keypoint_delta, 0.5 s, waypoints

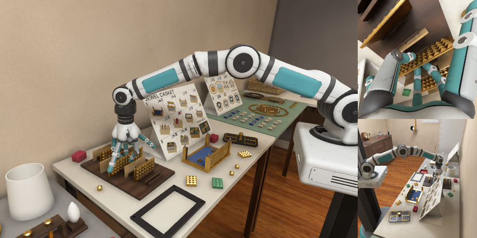R -182 456 771, 0 100 0, -82 0 57, 22, tips 0 -19 147, 112 -36 130, 11 15 147, -11 15 147, -113 -37 129. Base. Camera 518, 2 35 94, 100 -5 0

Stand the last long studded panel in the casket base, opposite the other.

R501500500491500505508500493t500505500i500500500m497496500r503495500l500500500 B500500500
